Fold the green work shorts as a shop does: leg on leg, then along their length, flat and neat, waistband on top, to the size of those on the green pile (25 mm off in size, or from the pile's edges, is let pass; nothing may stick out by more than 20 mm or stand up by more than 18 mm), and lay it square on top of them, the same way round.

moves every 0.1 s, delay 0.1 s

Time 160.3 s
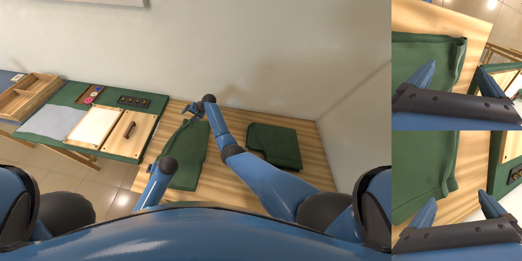C557 R488680395451584524417447516091e538629304 L448684301458590511412457518091e435649226 E500557

R497520502 L490515500
R497517502 L489513500
R496512502 L489509500
R494506501 L490504501
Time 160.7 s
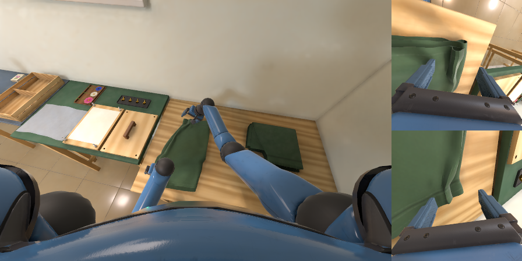C557 R487688396451584524417447516091e537627306 L444690301459591511411458518091e435648223 E500557

R491502501 L490501502
R489500502 L489500502
R488499503 L489499502
R488499502 L488499502
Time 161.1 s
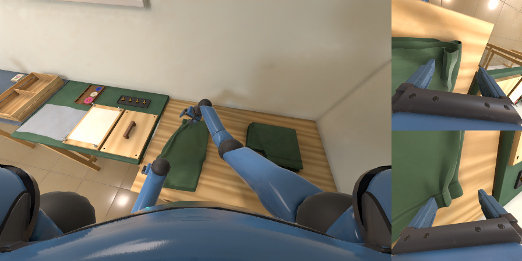C557 R482690397451584524417447516091e534624309 L438691302459591511411458518091e437648220 E500557

R487499502 L488500501
R487499502 L488500502
R487498503 L487499502
R486497503 L486499502
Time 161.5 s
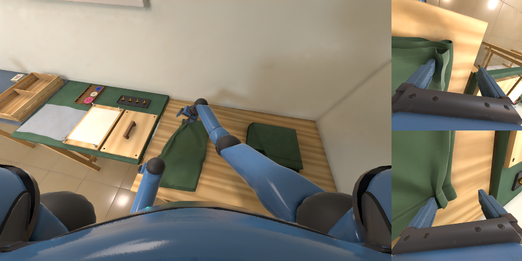C557 R477690398451584524417447516091e531621311 L434691303459591511411458518091e439648219 E500557

R486498503 L486499503
R487497503 L487498503
R489495502 L489497503
R491493501501501498500 L491495504502501499500
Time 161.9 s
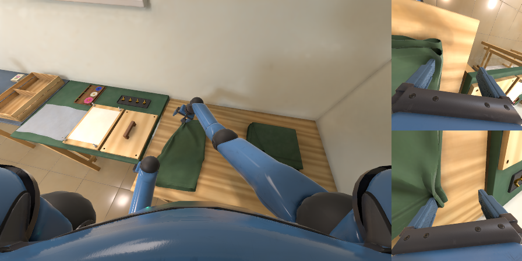C557 R471688399451584524417447516091e527614314 L427690304460591511411458518091e443648219 E500557

R493489501502502495500 L493492505503501498500
R494485500503502495500 L494488505504501498500
R495483500504502495500 L495486506504502497500
R496485500503502495500 L496487506504502497500
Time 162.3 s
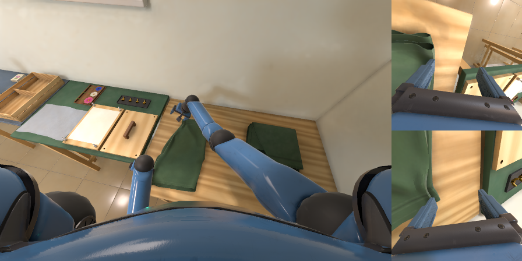C557 R468683400457586528414451517091e524617311 L424686306463591516410460518091e446648218 E500557

R497488501502502495500 L497489505503502498500
R499493501502502497500 L498494503502501499500
R500497500501501499500
hold
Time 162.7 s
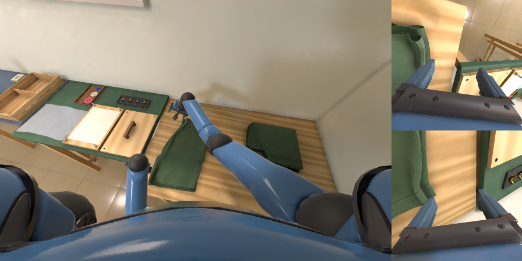C557 R467679400462587532412456517091e523618310 L423683308466592521409462518091e447648219 E500557

hold
R506502499500500498482 L507501497498500497481
R513504498499500495464 L513502494496499494463
R519506497499500495500 L517503492496499493500
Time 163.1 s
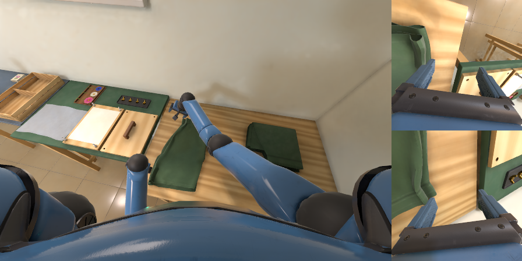C557 R468679400464588532411457518091e523619309 L424683308467592520409464518091e447648219 E500557

R522507497499500495460 L521504490496500493460
R524508496499500494460 L523504489496499493465
R524508496499500494460 L522504489496499493461
R523508496499500495460 L520504490496500493500
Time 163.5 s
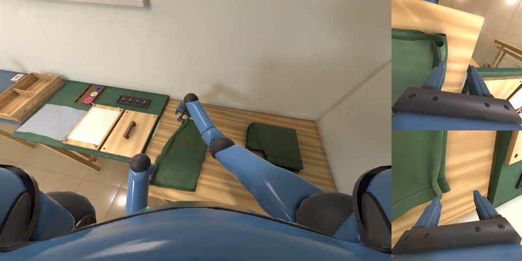C557 R478683398472591530408466518056e527623307 L434685303478597513405476519035e445648218 E500557

R520509497498500495460 L519504491496500493472
R515509498498500495465 L514505493496499493500
R510509499499500495500 L509506494496499494500
R502511499500500496500 L504508496
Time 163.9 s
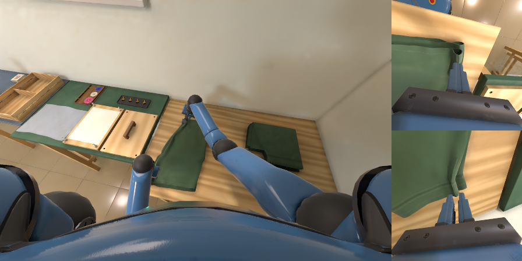C557 R486687397479594528405473519000e529624307 L441687299488599507403487519000e444647218 E500557

R495512501 L500510498499500498500
R492512501 L498513499
R491512501 L497514499500500500500
R492512502 L496514499
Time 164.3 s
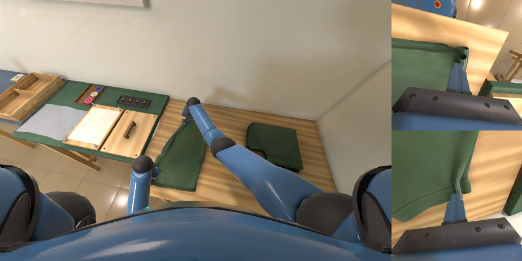C557 R484692397482594528405476519000e526620309 L441692299491599505402490519000e445647217 E500557

R494511501 L496514499
R496509500 L498511499
R497506500 L499507500
R499503500 L499503500
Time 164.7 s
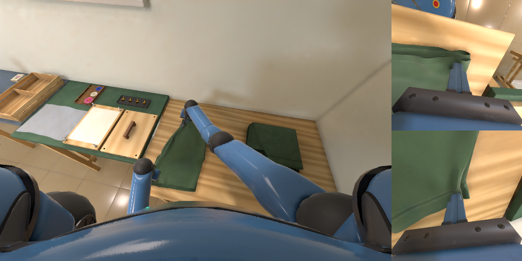C557 R482696398482594528405476519000e524616312 L440697298490599505402490519000e446647216 E500557

hold
L500500500
hold
hold
R500502499
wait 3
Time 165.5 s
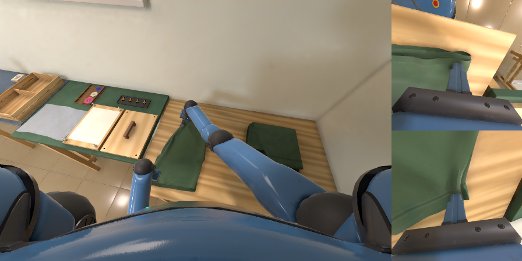C557 R482697398482594529405476519000e523615313 L440698299490599505402489519000e446647216 E500557

hold
L499501500
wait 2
R500495499 L500494502
R499487499 L499487503
R499480499 L499482504
R499476499 L500480503
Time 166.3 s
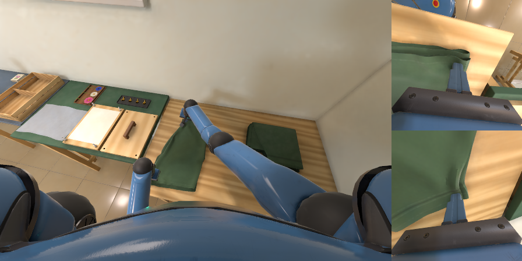C557 R482693398482594528405476519000e525619310 L440694299490599505402490519000e446647217 E500557

R499479498 L500482503
R499483499 L500486502
R500491500 L500492501
hold
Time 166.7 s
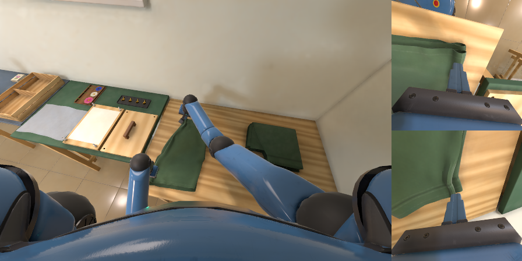C557 R481685397482594529405476519000e525621308 L439687300490599506402489519000e446648220 E500557

R500500500
hold
B499501500
B495506500
B487513500
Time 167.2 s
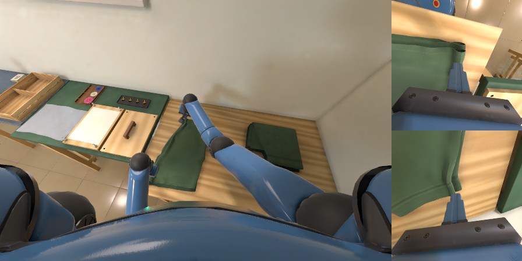C557 R481685397482594528405476519000e525621308 L439687300490599505402489519000e446648219 E500557

B481519500
B480521501
B484517501
B492508500
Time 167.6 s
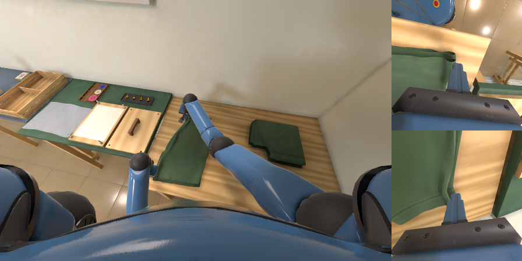C557 R481684398482594529405476519000e525621308 L440687301490599505402490519000e446648220 E500557

hold
hold
hold
hold
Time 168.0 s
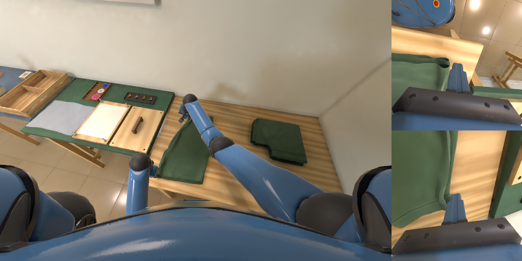C557 R481685397482594528405476519000e525621308 L439687300490599505402489519000e446648219 E500557

hold
hold
hold
hold
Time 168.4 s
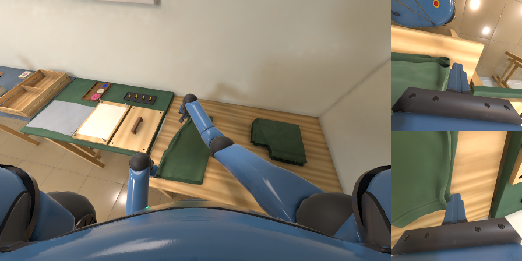C557 R481684398482594529405476519000e526621309 L440687301490599506402490519000e447648220 E500557

hold
R503498492501494497510 L502500501500506500510
R504495483501487494514 L501499500500512500500
R505494478501485494500 L502499499499514500500
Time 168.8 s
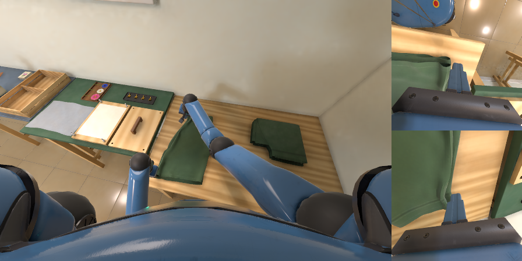C557 R482684394483594528403478513000e526624304 L440687300491599506404489526000e445648219 E500557

R507493476501485494515 L503499500499514500507
R509494473501486493500 L504500501500514500500
R510493471501486494507 L505499502500514500505
R511493469501485494500 L505499502499514500500
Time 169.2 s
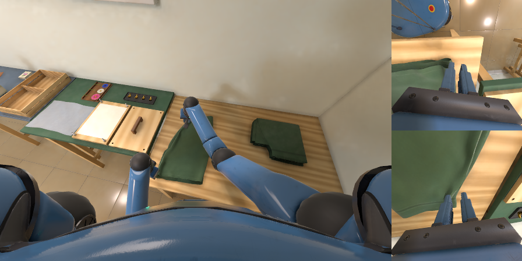C557 R485681384486595526401488490028e529633295 L441687301492599507412490546018e445648219 E500557

R511493467501485493508 L504499501499514500504
R510493465501485493500 L504499501500514500500
R510493464501485493507 L505499501500514500504
R510494465501486493500 L505499501500514500500
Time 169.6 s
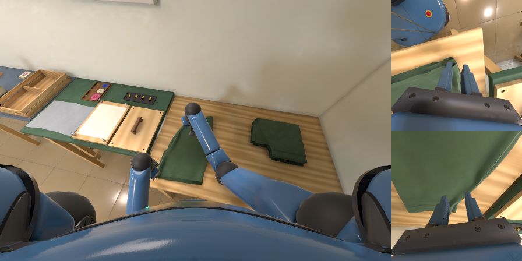C557 R489678371488596526405496470036e532639287 L443687301493599508422490562022e445648220 E500557

R509495466501486494507 L505499502499513500505
R508497466501485494500 L505500502499513500500
R508499466501485493500 L506500502500514500504
R507500466499485494500 L506499501500514500500
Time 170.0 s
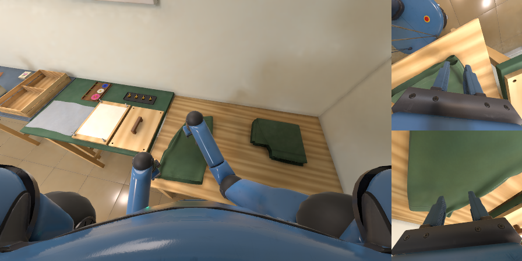C557 R494676354492596526415508447050e537646272 L446687302495600508439491578035e444648220 E500557

R506502465497485496503 L505499501499514500505
R505504463497485496500 L505499501499514500500
R505506461497485496500 L505499501500514500504
R505507459496485496500 L505499501500514500500
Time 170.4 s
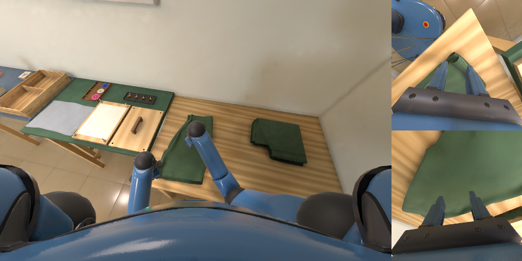C557 R497677338494597522430511429053e542650262 L448686303497600508457491590044e444648221 E500557

R504508458496485496504 L505500501499513500505
R504509459497486496500 L505500501499513500500
R504510460497486497500 L504499501500514500504
R504509462497485497500 L504499501500514500500
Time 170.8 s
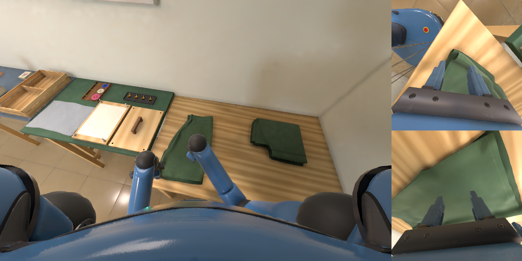C557 R499681320495599516449511415057e549652251 L450686303498600508477492597053e443649222 E500557

R503509464497485496503 L504499501499514500504
R503508467496485496500 L504500501499514500500
R503507471496485496500 L503500501500514500505
R502506476497485496500 L502500501500514500500
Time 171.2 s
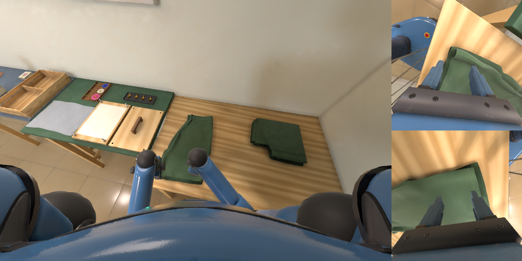C557 R500684304498599510470509405060e555652244 L452686304500600507499493600062e443649223 E500557

R502504481497486497500 L502499501499513500500
R501502489498491498500
R500501497499497499503 L500500500500502500500
hold
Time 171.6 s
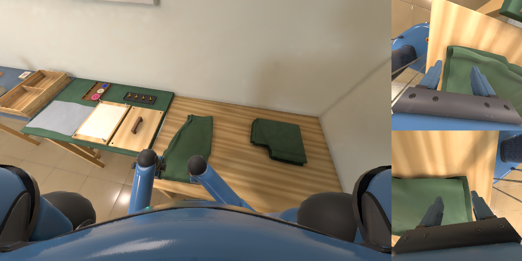C557 R501686298501600507487507401060e557652243 L452686304501600507513493599062e443649224 E500557

hold
hold
hold
hold
hold
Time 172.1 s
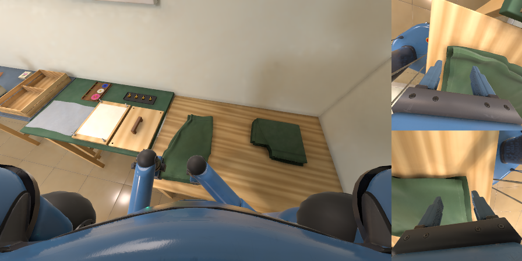C557 R501686298501600507487507401063e557652243 L452686304501600507513493599062e443649224 E500557

hold
L501499499
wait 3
R500505499 L500506500
R500512498 L500512499
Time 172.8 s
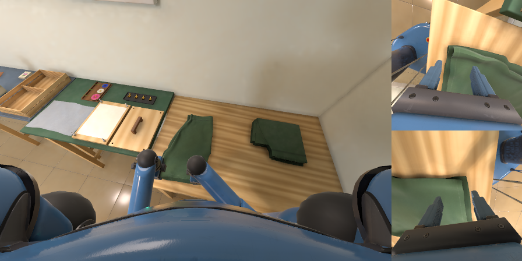C557 R501686298501600507487507401063e557652243 L453686304501600507513493599062e443649223 E500557

R499516497 L500516499
R499518496 L500518499
R499519496 L500519498
R499518497 L500518498
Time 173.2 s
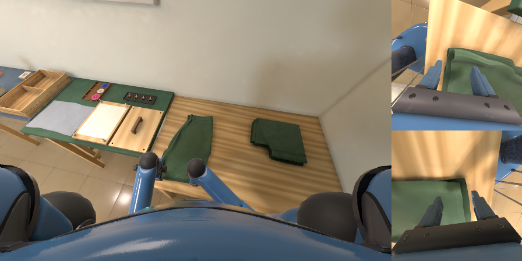C557 R500694296501600507487507401063e559652241 L453694303501600507513493599062e443648221 E500557

R499514498 L500514499
R499509499500500501490 L500509500500500500491
R499505500 L500504501
R500502501500500500481 L500501501500500500482
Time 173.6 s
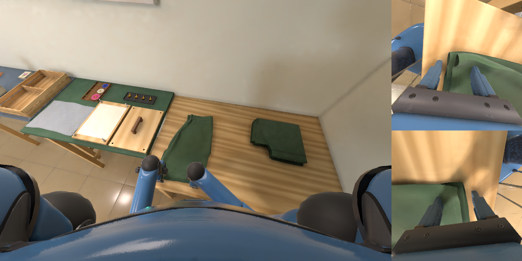C557 R500699296501600507487507401063e560651240 L453699303501600506513494599062e443648221 E500557

R500502503 L500502502
R500502504500500500472 L500502503500500500490
R501502505500500500500 L501501505
R502502504500500500490 L501502504499500500490
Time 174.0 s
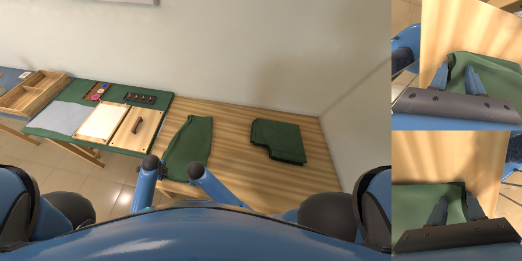C557 R500699297501600507487507401036e559652241 L453699305501600507513492599035e443649222 E500557

R502502505 L501502505499500500490
R501503505499500500490 L500502505499500500492
R501503506499500499490 L501502506
R502503506499500499491 L501503506500500500491
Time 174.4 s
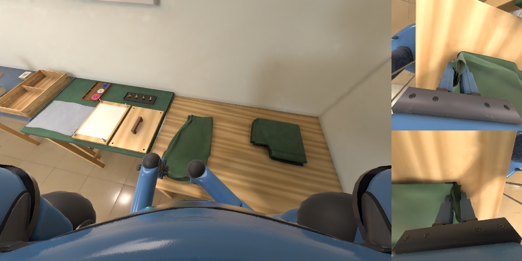C557 R500699299500600508487508401018e558652242 L453699307501600507513493599017e443649225 E500557

R502503506 L500503506
R502504505499500500495 L500503505499500500495
R502504504500500500495 L500503504499500501495
L500503503
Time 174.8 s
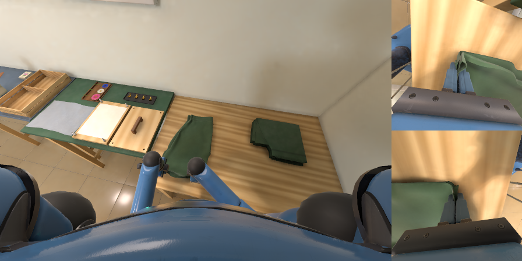C557 R500699301500600507487507401007e557652243 L453699309501600507513493599007e443650226 E500557

R502504502
L500503502
hold
hold
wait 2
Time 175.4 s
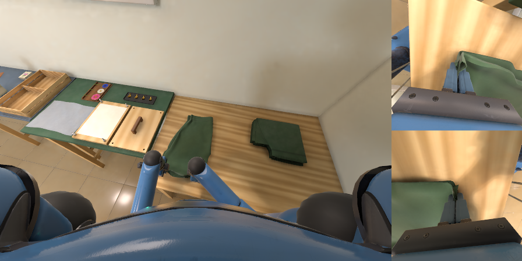C557 R500699302500600508487508401007e557652243 L454699309501600507514493599007e443650227 E500557

R502499503500500499500 L500499503501500500500
R502495505501500499500 L500494506502500500500
R502490507502500499500 L500489508502500499500
R502486507502501499500 L501485508502500499500
R502484507502501500500 L501484506502500500500
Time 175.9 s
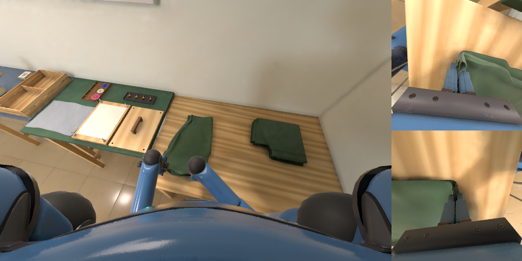C557 R501695303501600509487510401007e556652243 L454695311502600509513490599007e443650227 E500557

R501484507503500500500 L501485506502500500500
R501487506 L501487506503500500500
R500490505502500499500 L501490505
L500494503501500500500
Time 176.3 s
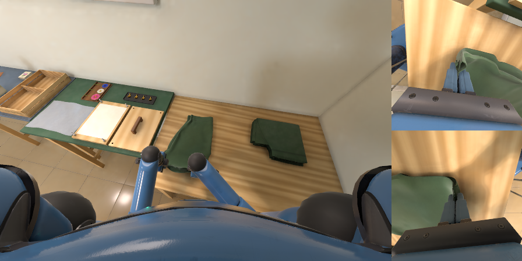C557 R502689306501599513487513402007e555652244 L454689314501599513514487598007e444650230 E500557

R500498501 L500498501
hold
hold
hold
